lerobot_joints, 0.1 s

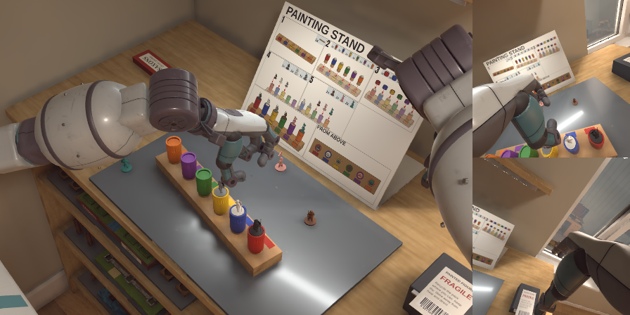R joints 105 55 -92 115 54 -74 72, 705 -207 403, 13 1 -99, 99 -10 13, 119, tips 21 -14 152, 30 130 154, 6 130 155. L joints 30 36 -31 121 23 -82 51, 612 140 150, 5 -19 -98, -100 -7 -3, 20, tips 24 -30 133, 25 -87 136, 9 -54 93. Torso joints 561. Camera 55 -473 997, 46 55 -70, 76 -64 0
{"right_j1.pos": 105.4, "right_j2.pos": 55.1, "right_j3.pos": -91.6, "right_j4.pos": 115.3, "right_j5.pos": 54.3, "right_j6.pos": -74.3, "right_j7.pos": 71.7, "right_grip.pos": 100, "right_thumb_x.pos": 21.3, "right_thumb_y.pos": -13.6, "right_thumb_z.pos": 151.9, "right_index_x.pos": 29.9, "right_index_y.pos": 129.6, "right_index_z.pos": 153.6, "right_middle_x.pos": 5.8, "right_middle_y.pos": 130.3, "right_middle_z.pos": 154.5, "left_j1.pos": 30.3, "left_j2.pos": 35.8, "left_j3.pos": -31.1, "left_j4.pos": 121.4, "left_j5.pos": 23.0, "left_j6.pos": -82.0, "left_j7.pos": 50.8, "left_grip.pos": 17, "left_thumb_x.pos": 24.3, "left_thumb_y.pos": -29.8, "left_thumb_z.pos": 133.0, "left_index_x.pos": 25.0, "left_index_y.pos": -86.8, "left_index_z.pos": 135.5, "left_middle_x.pos": 9.0, "left_middle_y.pos": -54.2, "left_middle_z.pos": 93.0, "t1.pos": 561.4}

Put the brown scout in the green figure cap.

{"right_j1.pos": 105.4, "right_j2.pos": 55.1, "right_j3.pos": -91.6, "right_j4.pos": 115.3, "right_j5.pos": 54.4, "right_j6.pos": -74.3, "right_j7.pos": 71.7, "right_grip.pos": 100, "right_thumb_x.pos": 21.2, "right_thumb_y.pos": -13.5, "right_thumb_z.pos": 151.9, "right_index_x.pos": 30.0, "right_index_y.pos": 129.5, "right_index_z.pos": 153.6, "right_middle_x.pos": 5.7, "right_middle_y.pos": 130.2, "right_middle_z.pos": 154.5, "left_j1.pos": 36.3, "left_j2.pos": 38.0, "left_j3.pos": -33.8, "left_j4.pos": 113.0, "left_j5.pos": 42.6, "left_j6.pos": -70.7, "left_j7.pos": 28.4, "left_grip.pos": 17, "left_thumb_x.pos": 24.3, "left_thumb_y.pos": -29.5, "left_thumb_z.pos": 133.6, "left_index_x.pos": 24.7, "left_index_y.pos": -86.7, "left_index_z.pos": 135.5, "left_middle_x.pos": 9.0, "left_middle_y.pos": -54.3, "left_middle_z.pos": 92.3, "t1.pos": 560.7}
